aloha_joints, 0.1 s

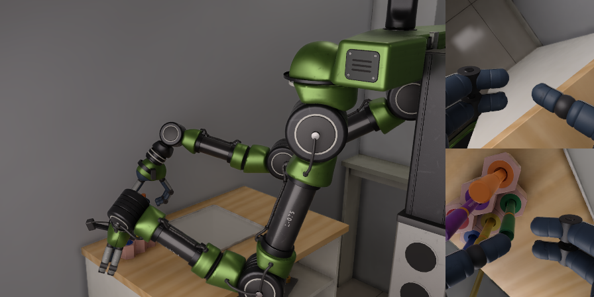R joints -28 51 53 21 -69 147, 702 147 134, 1 0 -100, -51 -86 -1, 17, tips 0 -16 127, 12 18 131, -12 18 131. L joints 30 9 111 39 -87 109, 560 415 94, 32 17 -93, 70 -70 11, 19, tips 0 19 130, 12 -18 131, -12 -17 131. Torso joints 598. Base. Camera -430 1055 781, 64 -70 -31, -73 -68 1
[0.520, 0.161, 1.937, 0.676, -1.511, 1.896, 0.15, 0.000, 0.019, 0.130, 0.012, -0.018, 0.131, -0.012, -0.017, 0.131, -0.483, 0.889, 0.923, 0.369, -1.201, 2.561, 0.13, 0.000, -0.016, 0.127, 0.012, 0.018, 0.131, -0.012, 0.018, 0.131, 0.598, 0.000, 0.000, 0.000]

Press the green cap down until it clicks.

[0.519, 0.165, 1.931, 0.675, -1.510, 1.897, 0.15, 0.000, 0.019, 0.130, 0.012, -0.017, 0.131, -0.012, -0.018, 0.130, -0.482, 0.888, 0.881, 0.373, -1.171, 2.547, 0.15, 0.000, -0.019, 0.130, 0.012, 0.017, 0.131, -0.012, 0.018, 0.131, 0.597, 0.000, 0.000, 0.000]
